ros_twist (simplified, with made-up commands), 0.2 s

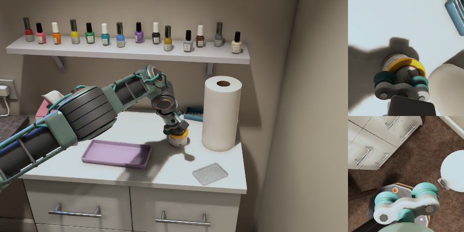R 480 -2 125, 4 47 -88, 83 -51 -23, 40. L 556 652 62, 21 42 -88, 91 26 33, 40. Camera 557 -312 701, 0 85 -52, 100 1 1

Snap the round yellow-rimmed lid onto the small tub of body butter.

right_twist: {linear: {x: 0.000, y: 0.000, z: 0.000}, angular: {x: 0.00, y: 0.00, z: 0.00}}
right_gripper: {position: 0.040}
left_twist: {linear: {x: -0.007, y: -0.033, z: 0.059}, angular: {x: 0.44, y: -0.21, z: 0.05}}
left_gripper: {position: 0.040}
